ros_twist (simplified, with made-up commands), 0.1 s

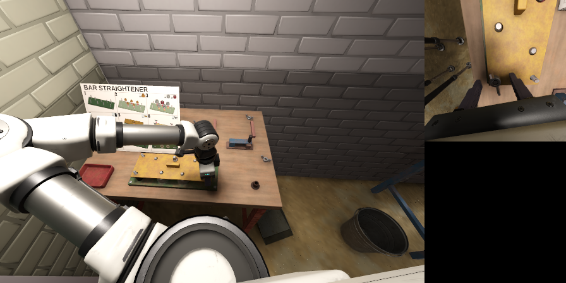R 545 -28 82, 0 0 -100, 100 0 0, 60. Base. Camera 247 -10 627, 64 -9 -76, -13 -99 0

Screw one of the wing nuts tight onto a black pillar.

twist: {linear: {x: 0.000, y: 0.000, z: 0.000}, angular: {x: 0.00, y: 0.00, z: 0.00}}
gripper: {position: 0.060}
cmd_vel: {linear: {x: 0.000, y: 0.000}, angular: {z: 0.00}}
